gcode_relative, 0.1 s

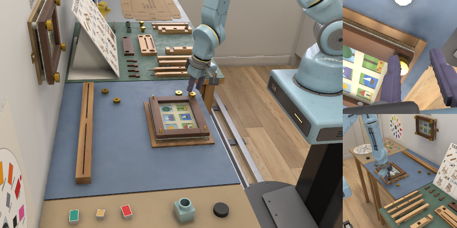R 460 -92 64, 20 -3 -98, -83 -54 -15, 34. Base. Camera 718 887 640, -16 -81 -56, -99 16 6

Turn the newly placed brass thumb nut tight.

G91 G1 X0.2 Y4.9 Z-0.9
